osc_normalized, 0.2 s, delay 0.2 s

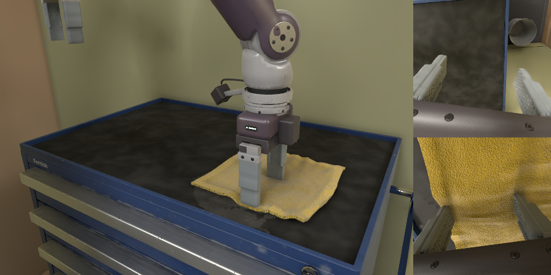R 535 -394 16, 1 -1 -100, 97 26 1, 84. L 413 30 226, 0 0 -100, 0 100 0, 94. Camera 167 -679 274, 61 70 -36, 75 -66 -1

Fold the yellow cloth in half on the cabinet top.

[-0.104, 0.052, -0.008, 0.000, 0.000, -0.001, -0.79, -0.001, -0.003, 0.000, 0.000, 0.000, -0.001, -1.00]
